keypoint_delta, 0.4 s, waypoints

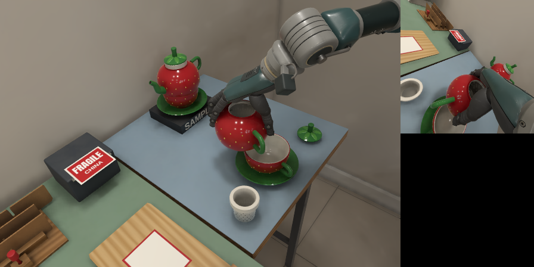R 49 428 497, 0 100 0, -94 0 34, 96, tips 16 -11 123, 21 110 121, 4 112 122, -13 109 121, -29 103 103. Base. Camera 556, -6 66 75, 100 9 0

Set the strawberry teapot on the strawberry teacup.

R551509492502499521499500475t495532502i499477505m501488502r502489503l500500500 B500500500
